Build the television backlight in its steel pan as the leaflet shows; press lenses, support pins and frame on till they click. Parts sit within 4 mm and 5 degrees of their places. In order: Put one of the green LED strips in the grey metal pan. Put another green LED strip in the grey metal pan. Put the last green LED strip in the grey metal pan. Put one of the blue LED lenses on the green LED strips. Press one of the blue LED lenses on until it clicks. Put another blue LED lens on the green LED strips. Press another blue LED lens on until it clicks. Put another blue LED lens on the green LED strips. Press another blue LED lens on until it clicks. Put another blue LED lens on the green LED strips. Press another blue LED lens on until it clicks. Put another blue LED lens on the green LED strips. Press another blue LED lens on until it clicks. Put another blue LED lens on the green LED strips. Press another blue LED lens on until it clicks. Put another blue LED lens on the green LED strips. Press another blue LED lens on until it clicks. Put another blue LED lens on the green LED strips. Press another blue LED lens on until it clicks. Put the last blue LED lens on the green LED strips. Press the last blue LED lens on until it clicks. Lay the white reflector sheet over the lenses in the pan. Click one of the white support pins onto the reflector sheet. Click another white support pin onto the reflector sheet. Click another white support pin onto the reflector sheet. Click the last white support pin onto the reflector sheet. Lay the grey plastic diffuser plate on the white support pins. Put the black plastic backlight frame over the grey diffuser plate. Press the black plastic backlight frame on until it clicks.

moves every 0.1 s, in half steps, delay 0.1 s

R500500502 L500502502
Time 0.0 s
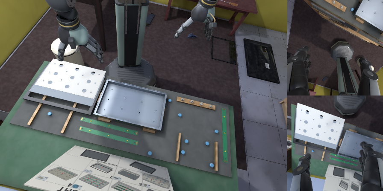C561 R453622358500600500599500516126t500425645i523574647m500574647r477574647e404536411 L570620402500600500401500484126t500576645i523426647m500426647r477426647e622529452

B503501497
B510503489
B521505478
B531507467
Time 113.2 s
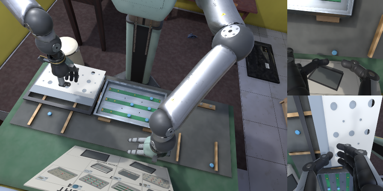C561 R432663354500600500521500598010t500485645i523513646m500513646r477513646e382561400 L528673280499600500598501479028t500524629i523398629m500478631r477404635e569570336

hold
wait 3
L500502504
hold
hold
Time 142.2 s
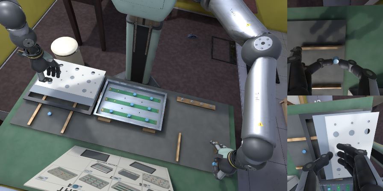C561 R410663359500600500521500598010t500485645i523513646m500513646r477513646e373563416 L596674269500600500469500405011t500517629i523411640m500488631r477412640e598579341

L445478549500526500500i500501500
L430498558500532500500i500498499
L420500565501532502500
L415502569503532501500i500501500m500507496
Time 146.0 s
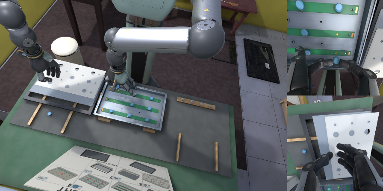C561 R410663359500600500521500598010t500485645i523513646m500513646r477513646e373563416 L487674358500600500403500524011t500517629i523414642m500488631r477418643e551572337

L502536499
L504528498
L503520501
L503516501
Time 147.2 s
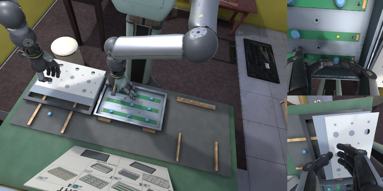C561 R410663359500600500521500598010t500485645i523513646m500513646r477513646e373563416 L487682357500600500403500523011t500518630i523413641m500488631r477417642e549577338

Lt500502500i500499500m500497500r500499499
Lt500505500m500494500r500497499
Lt500507500i500491494m500491500r500490495
Lt500505500r500486491
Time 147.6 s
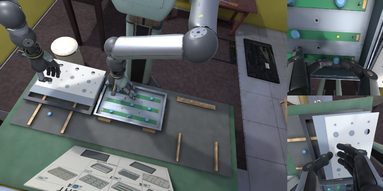C561 R410663359500600500521500598010t500485645i523513646m500513646r477513646e373563416 L487682357500600500403500523017t500520630i523412641m500485631r477416642e549577338

Lt500502499i500486489r500484488
Li500492493r500489492
Li500493494
hold
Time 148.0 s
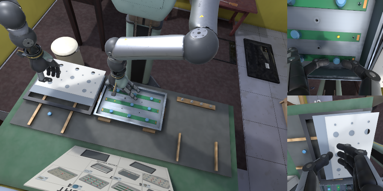C561 R410663359500600500521500598010t500485645i523513646m500513646r477513646e373563416 L488682357500600500403500523028t500524629i523402633m500478631r477399630e550577338

hold
L505496502i500496496r500498498
L509488500i500496496r500498498
L514488498e510478498
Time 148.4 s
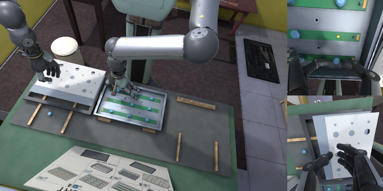C561 R410663359500600500521500598010t500485645i523513646m500513646r477513646e373563416 L488682357500600500403500524028t500524628i523401632m500478631r477399631e550577337

L523496496i500498498e515486500
L523506496
L513516501
L504516500
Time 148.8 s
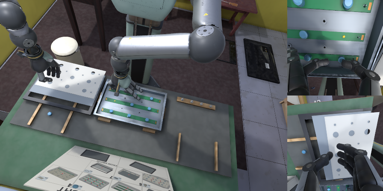C561 R410663359500600500521500598010t500485645i523513646m500513646r477513646e373564416 L491681357500600500403500524028t500524628i523402633m500478631r477399631e553575337

L503522501499500498500t500500501i500497498
L504522500r500497497
L509520500t500501504i500496496
Li500497497
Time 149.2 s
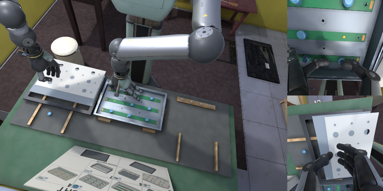C561 R410663359500600499521501598010t500485645i523513646m500513646r477513646e373564416 L491682357499600500403499524026t500522625i523401632m500478631r477399631e553576337

Lt500502506
Lt500503506
Rt500497501i500505502m500503501r500505502 Lt500503507
Rt500482506i500518505m500518505r500518505
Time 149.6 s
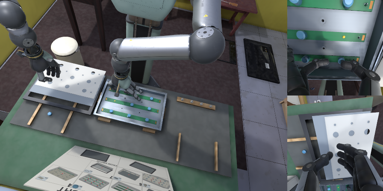C561 R410663359500600499521500598010t500485645i523514647m500513646r477514647e373564416 L491682357498600500403498524026t500522626i523398629m500478631r477399631e554576337

Rt500463506i500560500m500539505r500560500 Lt500504508
Rt500447500i500578485m500552500r500578485
Rt500456496i500566479m500544495r500566479 Lt500505508
Lt500505508
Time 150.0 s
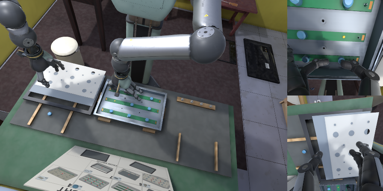C561 R410663359500600499521501598090t500448651i523577645m500556651r477577646e373564416 L491682357498600500403498524026t500522627i523398629m500478631r477399631e554576337

Rt500483495i500515489r500515490 Lt500506508
Ri500507494r500507494 Lt500506509
Rr500503497 Lt500507509
R502502495502494499500t500501499m500497500 L509518500
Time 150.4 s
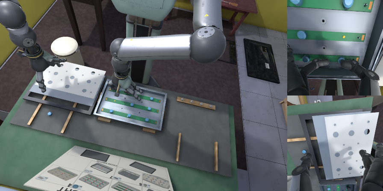C561 R410663359500600499521501598126t500425645i523602629m500573646r477600631e373564416 L491682357498600500403498524026t500522628i523398629m500478631r477399631e554576337

R503506481503478501500t500506500m500494500 L509508500
R501508469503464503500t500509500m500491500e520488458 L507494501t500508508
R502510460504450505500t500510500m500490500e527482448 L504474500
R503512453504442505500t500510500m500489500 L507452501t500506503
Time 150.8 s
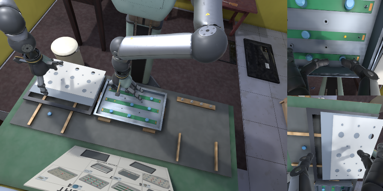C561 R410664353498600502495498600112t500434646i523603629m500564647r477599632e377562408 L492679356500600500403500523032t500528635i523398629m500478631r477399631e554573337

R503514453504442505500t500508500m500489500 L523432498t500498496
R501512453504440505500t500506499m500489500 L548430494t500495494
R503512453504440505500t500506499m500489500 L577454485t500495494
R505512452505440502500t500506499m500489497 L598482480
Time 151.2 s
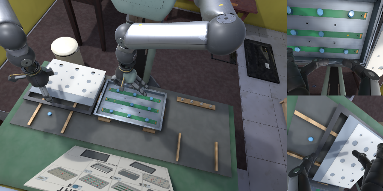C561 R409667343494600505457493590093t500442645i523603629m500552647r477599632e382561399 L499666355500600499403500524030t500526632i523398629m500478631r477399631e561565337

R504514450504440505500t500507500m500488493 L606496478
R502514451504440505500t500508500m500489489e537508455 L606498478
R501514453504440505500t500509499m500490487e538512457 L605496479
R500512456504440505500t500510496m500490490 L603496480
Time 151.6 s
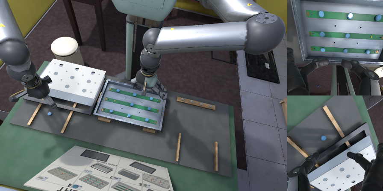C561 R410670331489599505419488557067t500450645i523603629m500535636r477599632e392562387 L524664349500600500403500524028t500524629i523398629m500478631r477399631e590562340

R500512456504442505500t500510493m500490495e535514465 L605498481
R502512460503448503500t500509490m500490498e530520469 L605498479
R501518473503466501500t500509488m500495500 L603498480
R499518487501482502500t500509490m500496500 L597498482
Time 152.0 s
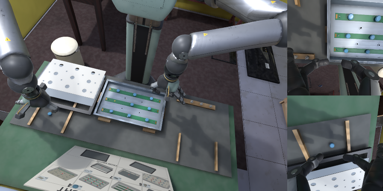C561 R410673322485599504404485523043t500463635i523603629m500524631r477599632e399565380 L547663343499600500403500524028t500524629i523398629m500478631r477399631e614563350

R498512496t500509494 L581498485e566498549
Rt500508498 L559498489e542498536
Rt500507500 L531500495
R499500503t500505500
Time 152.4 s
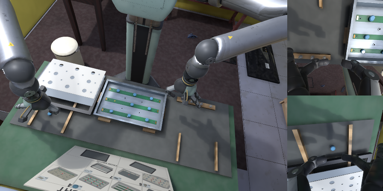C561 R410674321485599504403484520033t500472629i523603629m500522631r477599632e400566379 L560662341499600500403500524028t500524629i523398629m500478631r477399631e625563358

Rt500504500
hold
hold
hold
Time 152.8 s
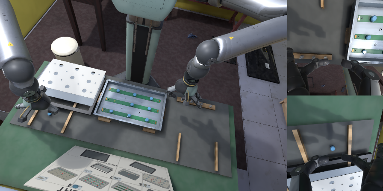C561 R409674321485599504403484521028t500476629i523603629m500522631r477599632e399566380 L560663341500600499403500524028t500524629i523398629m500478631r477399631e626564358

L497500503
hold
hold
hold
R501506502500492500500
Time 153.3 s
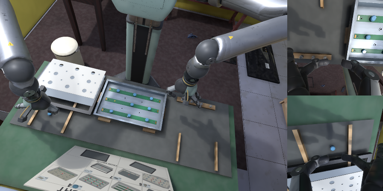C561 R409674321485599504403484521028t500476629i523603629m500522631r477599632e399566380 L560662341500600499403500524028t500524629i523398629m500478631r477399631e625563358

R501510502500484500500
R499516503500476500500e496508502
R499518503500472500500e491518504
R499522503499472498500
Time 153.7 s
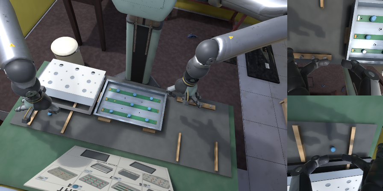C561 R409676321484599502401484507028t500476629i523603629m500522631r477599632e399566380 L560662341500600499403500524028t500524629i523398629m500478631r477399631e625563358

R498526501497476499500
R501534502498486501500
R501538502
R501536502
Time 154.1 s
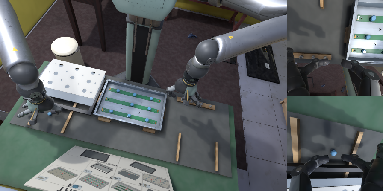C561 R410683321484599499401484493028t500476629i523603629m500522631r477599632e398570380 L560662341500600499403500524028t500524629i523398629m500478631r477399631e625563358

R499526503
R499514503
hold
hold
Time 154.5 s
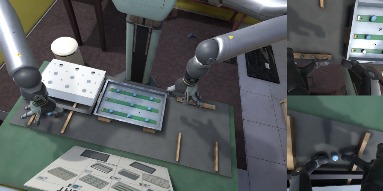C561 R410687321485599499401485493027t500477628i523603629m500522631r477599632e399573379 L560662341500600499403500524028t500524629i523398629m500478631r477399631e625563358

Rt500499501
Rm500498500
R497500503500500491500t500503501m500495500 L499502503
R497494503502500484500m500495500
R497496503502500479500t500504501m500495500
R499498503500500480500t500504500m500495500
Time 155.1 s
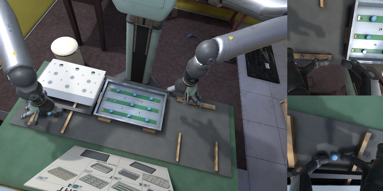C561 R409686321491600499401491493022t500479629i523603629m500519631r477599632e396573381 L560663341500600500403500524028t500524629i523398629m500478631r477399631e625563358

R498500505501500488500m500495500
R501500502500500496500t500503500m500495500
Rt500504500m500495500
Rt500504500m500495500
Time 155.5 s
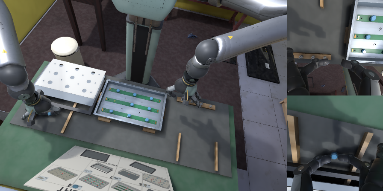C561 R409686322500600500400500493013t500482629i523603629m500513631r477599632e394574383 L560663341500600499403500524028t500524629i523398629m500478631r477399631e625563358

Rt500500499i500499501m500497498r500503497
Rt500502497i500495504m500494496r500500499
Ri500494505r500497502
Rt500504498i500494505m500494497r500496503
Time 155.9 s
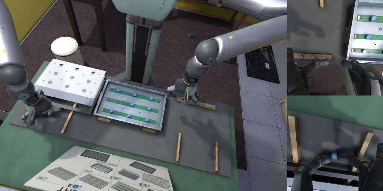C561 R409686321500600500400500493011t500483629i523601630m500512631r477598633e394574383 L560663341500600499403500524028t500524629i523398629m500478631r477399631e625563358

Ri500494505r500497502
Ri500494505
R501498502i500493505r500498501
R502480504i500493504
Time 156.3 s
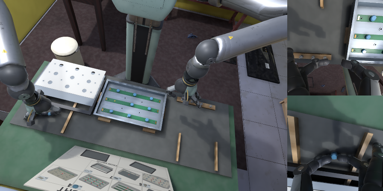C561 R409686321500600500400500493011t500482629i523594636m500512631r477593637e394574383 L560663341500600499403500524028t500524629i523398629m500478631r477399631e625563358

R502458504
R509434505i500495503
R519422507500504500500i500495503
R526442510500526500500
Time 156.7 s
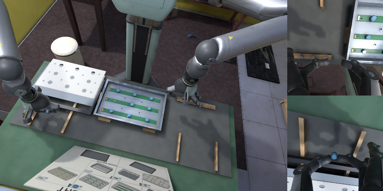C561 R410677322500600499400500493011t500483629i523587640m500512631r477587641e392569385 L560663341500600500403500524028t500524629i523398629m500478631r477399631e625563358

R534474513502550499500
R544494515502560499500
R552500514502562499500
R556502517502562499500
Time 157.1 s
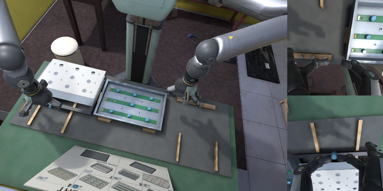C561 R419669324500600500404500529011t500483629i523583643m500512631r477587641e392567386 L560663341500600500403500524028t500524629i523398629m500478631r477399631e625563358

R558502518500562500500
R559502519500562500500
R557500518500564500500e517506484
R558502516500564500500e517502484
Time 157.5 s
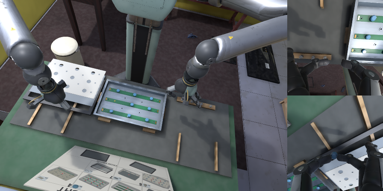C561 R432669328500600500428500570011t500483629i523583643m500512631r477587641e394569384 L560663341500600499403500524028t500524629i523398629m500478631r477399631e625563358

R558502516502562499500e522492481
R559502519502562499500e522494481
R557500518500562500500e520502482
R557502518500562500500e524498480
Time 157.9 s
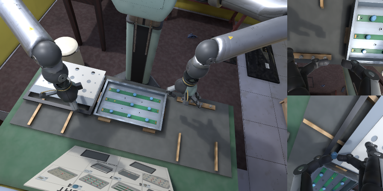C561 R443669331500600500463500593011t500483629i523583643m500512631r477587641e397569381 L560663341500600500403500524028t500524629i523398629m500478631r477399631e625564358

R558502518500562500500e530492478
R556502517502564499500e530500478
R556502517502564499500e528500479
R557502518500562500500e536492477
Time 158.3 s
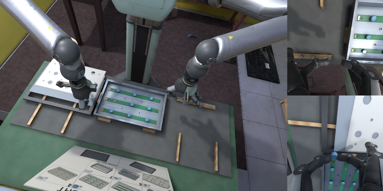C561 R456669334500600500510500600011t500483629i523583643m500512631r477587641e403569377 L560663341500600499403500524028t500524629i523398629m500478631r477399631e625564358

R557502518500562500500e532500479
R557500518500562500500e537496479
R557502518500562500500e543490478
R556502517500562500500e535502480
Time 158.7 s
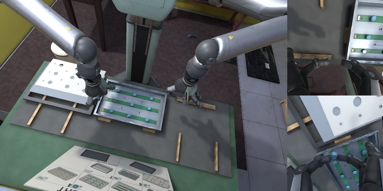C561 R468669337500600500554500584011t500483629i523583643m500512631r477587641e410568372 L560663341500600499403500524028t500524629i523398629m500478631r477399631e625563358

R554502517501562497500e534510483
R546504514501562497500e539494485
R534508513500556500500e534494487
R526518510500534500500
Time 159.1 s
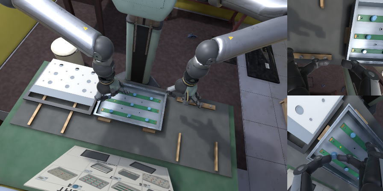C561 R481670341500600500589500545011t500483629i523583643m500512631r477587641e420568367 L560663341500600500403500524028t500524629i523398629m500478631r477399631e625564358

R522532510
R511526506500502500500
hold
hold
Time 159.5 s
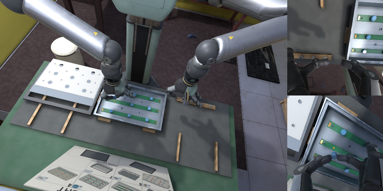C561 R485675342500600500593500536011t500483629i523583643m500512631r477587641e423571365 L560663341500600500403500524028t500524629i523398629m500478631r477399631e625563358

hold
hold
hold
R496500502
hold
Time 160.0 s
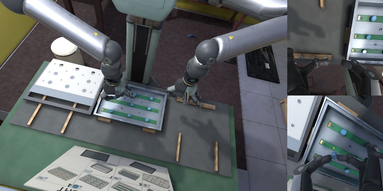C561 R485674342500600500593500536011t500483629i523583643m500512631r477587641e423571366 L560663341500600500403500524028t500524629i523398629m500478631r477399631e625564358

hold
hold
R498520505
R497536508
R497536508
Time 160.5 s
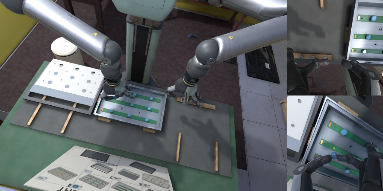C561 R485676342500600500593500536011t500483629i523583643m500512631r477587641e423572366 L560663341500600499403500524028t500524629i523398629m500478631r477399631e625563358

R498526505
R499520503
R499516503
R499510503
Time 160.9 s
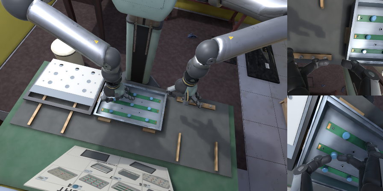C561 R485682343500600500593500536011t500483629i523583643m500512631r477587641e423576365 L560663341500600499403500524028t500524629i523398629m500478631r477399631e625563358

hold
hold
Rt500503498m500496498r500504498
Rt500501499m500499499r500501499
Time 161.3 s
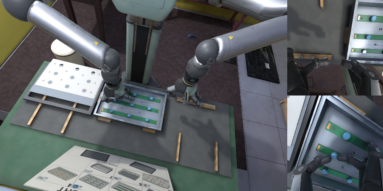C561 R485683343501600501593499536011t500483629i523584642m500512631r477587641e423577365 L560663341500600499403500524028t500524629i523398629m500478631r477399631e625563358

Rt500499500i500499500m500501500r500500499
Ri500500501r500498501
Rt500498500i500500501m500502500r500498502
Rt500498500i500499500m500502500r500500501
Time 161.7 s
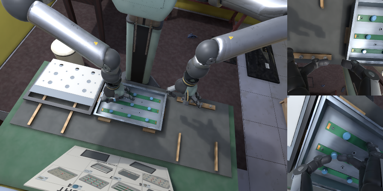C561 R485683343501600501593499536012t500482629i523584642m500512630r477587641e423577365 L560663341500600499403500524028t500524629i523398629m500478631r477399631e625564358

Rt500496500i500497501m500504500r500498501
Rt500494500i500502499m500508500r500506496
Ri500511493m500508500r500510493
Rt500497500i500512491r500512491
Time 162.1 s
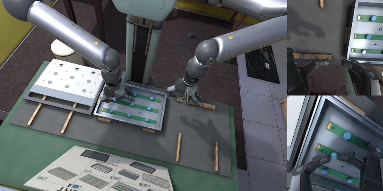C561 R485683343501600501593499536022t500478629i523586641m500518630r477587642e423577365 L560663341500600499403500524028t500524629i523398629m500478631r477399631e625564358

Ri500513490r500512491
Ri500510491
Ri500507495r500507494
R502492504
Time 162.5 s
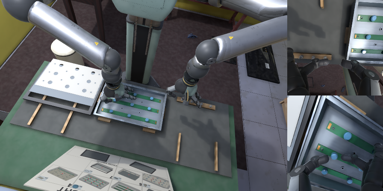C561 R485683343500600500593500536028t500476629i523599632m500522630r477597634e423577365 L560663341500600500403500524028t500524629i523398629m500478631r477399631e625564358

R507484506r500504496
R517490508
R523502512
R515512509
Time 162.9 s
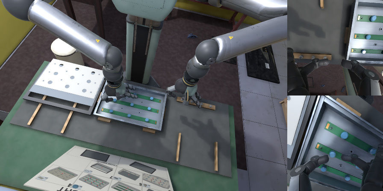C561 R487681344500600500593500536028t500476629i523603629m500522630r477598633e426576364 L560663341500600499403500524028t500524629i523398629m500478631r477399631e625563358

R503518503
R499520503
R498524505
R500522504t500500502
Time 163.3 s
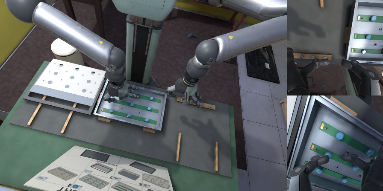C561 R488683344501600500593499536027t500477627i523606625m500522630r477598633e426578364 L560663341500600499403500524028t500524629i523398629m500478631r477399631e625563358

hold
Rt500499504i500494506
Ri500493506
Rt500498505i500493507
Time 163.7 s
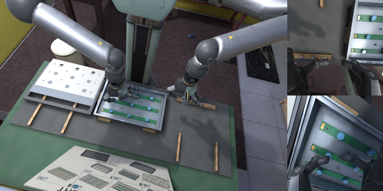C561 R488683344501600500593499536027t500477626i523607624m500522630r477598633e426578364 L560663341500600499403500524028t500524629i523398629m500478631r477399631e625564358

Ri500492507
R502510505t500498505i500490509
R501498506t500498506
R500484504i500489509
R497470503i500490508e498474501
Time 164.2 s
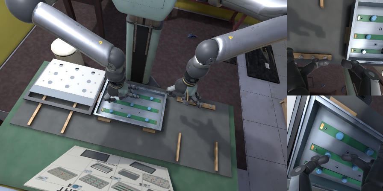C561 R489682344501600501593499536028t500476631i523603629m500522630r477598633e426577364 L560663341500600500403500524028t500524629i523398629m500478631r477399631e625564358

R497452503t500500499i500495504e495460502
R497442503t500501497i500504497e495458504
R499448503i500506495e494462505
R499462503i500506495
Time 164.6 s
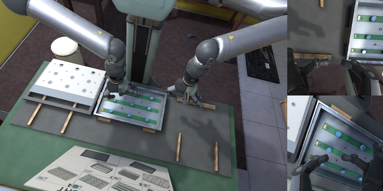C561 R488672344500600500593500536028t500476631i523597634m500522630r477598633e425570365 L560662341500600499403500524028t500524629i523398629m500478631r477399631e625563358

R498480501
hold
R499500503
hold
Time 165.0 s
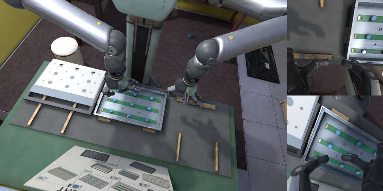C561 R488667344500600500593500536028t500476629i523602629m500522630r477598633e424567366 L560663341500600499403500524028t500524629i523398629m500478631r477399631e625563358

hold
Rt500496504m500504504
Rt500483514m500518514
Rt500463517m500537517
Rt500458512m500541512
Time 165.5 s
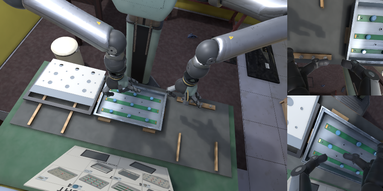C561 R488667344500600500593500536047t500468638i523602629m500533640r477598633e424567366 L560663341500600499403500524028t500524629i523398629m500478631r477399631e625563358

Rt500467504m500533503
R499502503t500479498m500519498
Rt500489498
Rm500503499
